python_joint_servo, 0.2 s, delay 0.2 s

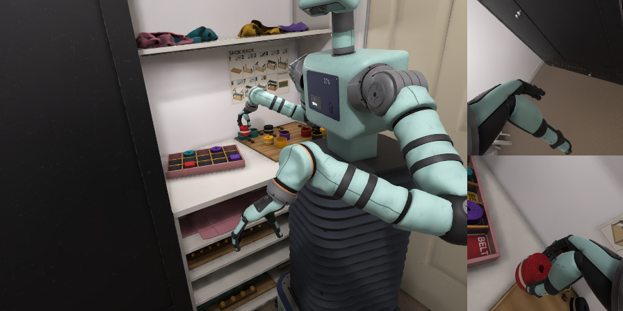R joints -23 26 49 122 54 -103 65, 191 -611 121, -1 0 -100, 43 -90 0, 51, tips 12 7 105, 18 71 105, 3 70 105. L joints 10 55 -7 130 67 -98 68, 417 310 163, 0 0 -100, -100 0 0, 81, tips 13 10 103, 18 -89 104, 3 -90 105. Torso joints 270. Base. Camera 554 799 590, -18 -90 -40, -97 24 -9
right.servo_j([-0.394, 0.451, 0.857, 2.135, 0.940, -1.800, 1.130])
right.gripper.move(0.051)
right.move_thumb(0.012, 0.007, 0.105)
right.move_index(0.018, 0.071, 0.105)
right.move_middle(0.003, 0.070, 0.105)
left.servo_j([0.179, 0.961, -0.120, 2.265, 1.176, -1.707, 1.193])
left.gripper.move(0.081)
left.move_thumb(0.013, 0.010, 0.103)
left.move_index(0.018, -0.089, 0.104)
left.move_middle(0.003, -0.090, 0.105)
torso.move(0.270)
base.move(0.000, 0.000, 0.000)

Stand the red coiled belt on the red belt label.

right.servo_j([-0.275, 0.491, 0.672, 2.127, 0.907, -1.770, 1.064])
right.gripper.move(0.036)
right.move_thumb(0.014, 0.032, 0.101)
right.move_index(0.017, 0.054, 0.103)
right.move_middle(0.004, 0.061, 0.103)
